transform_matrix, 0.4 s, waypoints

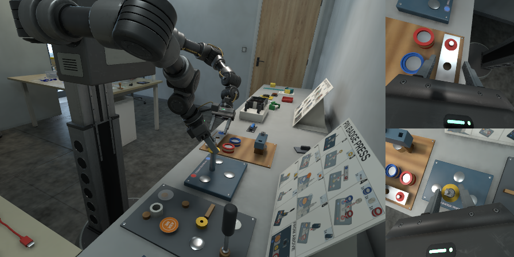R 510 -4 111, 50 29 -82, 50 -87 0, 42. L 429 269 59, -1 -68 -73, -100 1 0, 65. Base. Camera 724 -625 451, -40 83 -38, 89 45 3
right matrix: 0.710 0.497 0.498 0.510 0.404 -0.868 0.289 -0.004 0.576 -0.004 -0.817 0.111; gripper: 0.042
left matrix: -0.004 -1.000 -0.008 0.429 -0.731 0.008 -0.682 0.269 0.682 0.003 -0.731 0.059; gripper: 0.065
base: 0.000 0.000 0.000

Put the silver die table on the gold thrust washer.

right matrix: 0.711 0.497 0.498 0.509 0.404 -0.868 0.289 -0.004 0.576 -0.004 -0.817 0.097; gripper: 0.040
left matrix: -0.004 -1.000 -0.008 0.429 -0.731 0.008 -0.682 0.269 0.682 0.003 -0.731 0.049
